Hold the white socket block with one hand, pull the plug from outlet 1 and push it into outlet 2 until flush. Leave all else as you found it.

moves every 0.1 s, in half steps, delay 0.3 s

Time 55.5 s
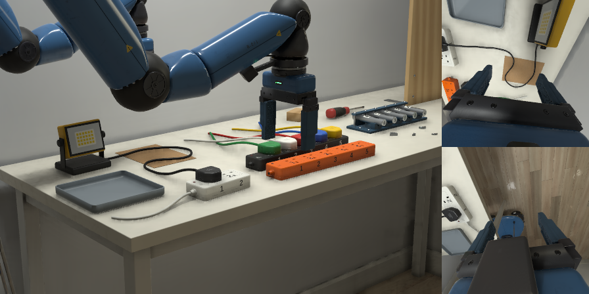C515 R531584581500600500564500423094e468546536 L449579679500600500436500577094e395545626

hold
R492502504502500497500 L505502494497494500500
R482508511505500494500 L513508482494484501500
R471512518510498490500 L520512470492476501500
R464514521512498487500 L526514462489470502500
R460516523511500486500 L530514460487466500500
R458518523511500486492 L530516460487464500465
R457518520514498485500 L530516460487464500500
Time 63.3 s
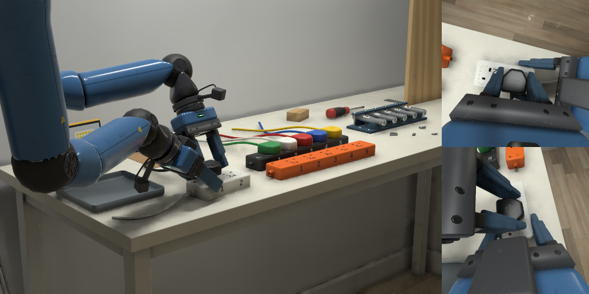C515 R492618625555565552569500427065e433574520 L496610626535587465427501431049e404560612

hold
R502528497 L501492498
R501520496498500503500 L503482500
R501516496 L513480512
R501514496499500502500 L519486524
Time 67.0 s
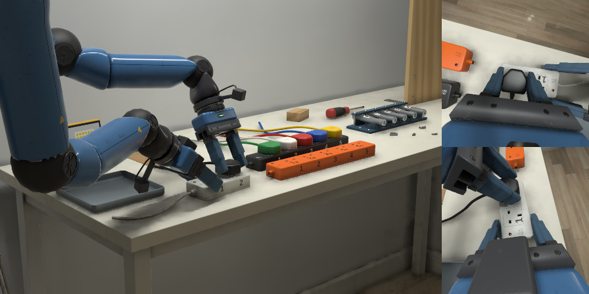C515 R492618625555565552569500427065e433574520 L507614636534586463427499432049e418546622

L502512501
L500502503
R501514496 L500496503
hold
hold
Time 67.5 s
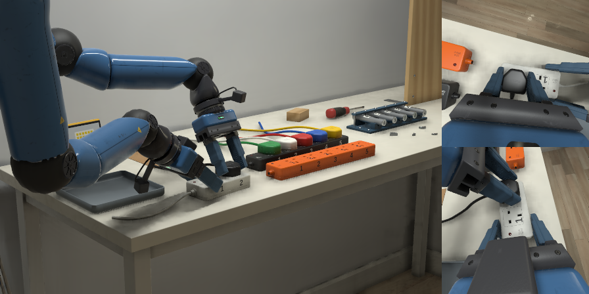C515 R492618625555565552569500427065e433574520 L507615636534586463427500432049e418547622

R500508497499500502500 L503498500
R500504500500500500517 L503502500500500500511
R500502500 L503502500
hold
hold
hold
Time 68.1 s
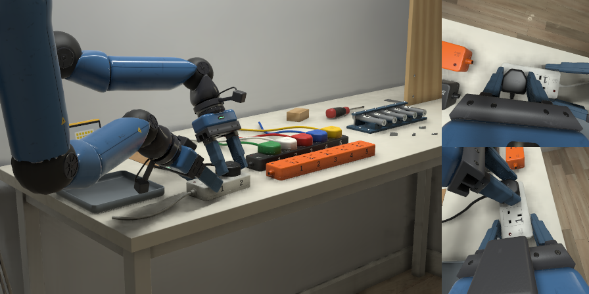C515 R493618625555565552568500427065e432574519 L507615636534586463427499432049e417547621

hold
R498496499500500500512 L498498499
R492484491 L496482502
R482470484 L492462507500500500534
R471450476 L486442512
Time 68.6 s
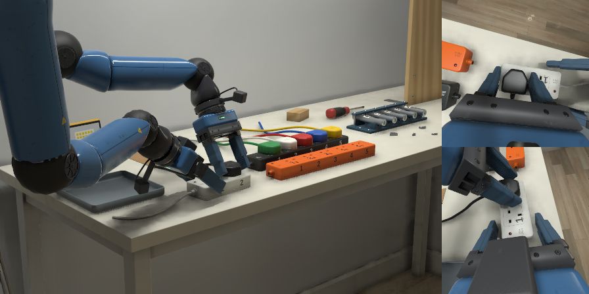C515 R492618625555565552569500427082e432574519 L507615636534586463427500432060e418547621

R466434469 L484426515
R465432466 L486422515
R466438469 L488432513
R474452475 L490448510
R484466485 L494464508
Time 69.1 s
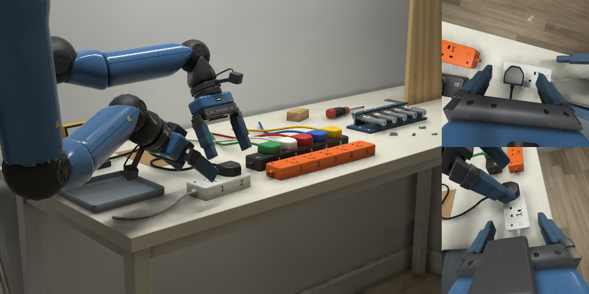C515 R487607620555565552569500427094e430575513 L505602638535586463427500431094e414550621

R493482492 L496482505
R497496498 L499494502
hold
hold
hold
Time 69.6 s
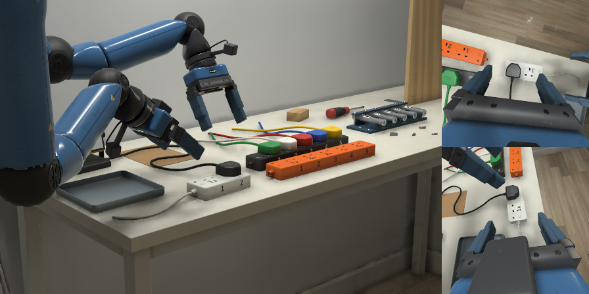C515 R481596614555565552569500427094e428575508 L502590641534586463427500431094e414550623

hold
hold
L498498499
hold
L498500499
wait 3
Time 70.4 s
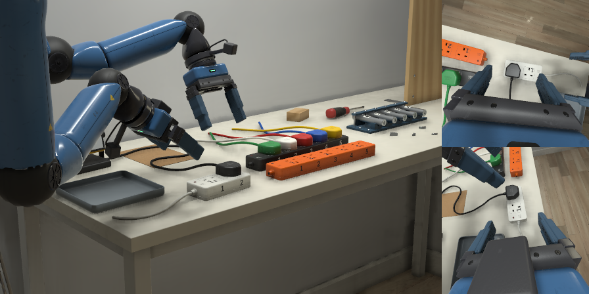C515 R481596614555565552569500427094e428575508 L502589641534586463427500432094e414550622

hold
hold
hold
hold
hold
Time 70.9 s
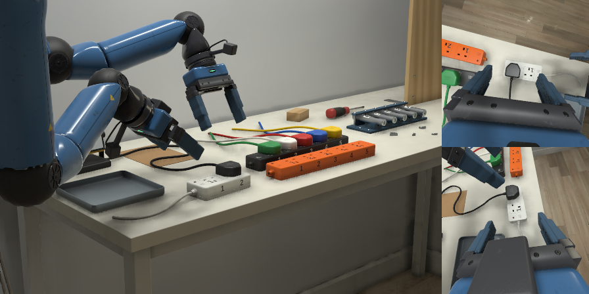C515 R481596614555565552569500427094e428575508 L502590641534586463427500432094e413550622

hold
hold
hold
hold
hold
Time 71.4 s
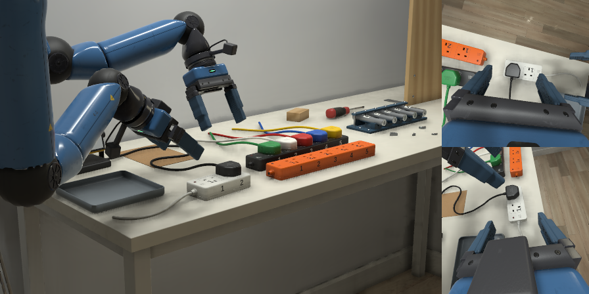C515 R481596614555565552569500427094e428575508 L502590641534586463427500432094e414550622

done
